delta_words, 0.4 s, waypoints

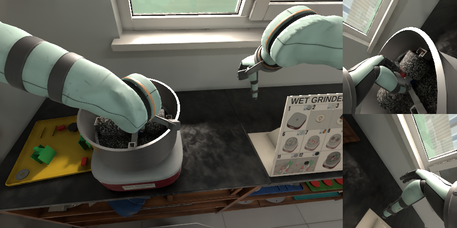R 231 272 359, 26 96 3, -7 -1 100, 81, tips 13 -11 103, 18 89 104, 3 89 105. L -79 335 265, -15 99 2, 5 3 -100, 23, tips 13 -14 104, 12 -64 104, 5 -37 62. Base. Camera 561, 1 75 66, 100 -1 0

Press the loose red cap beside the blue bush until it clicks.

R left 1 down 1 away 3 tipaway 0t500500500i500500500m500500500 L left 1 down 2 away 3 tipaway 0 open 1t499500500i502499502m500500499 B500500500
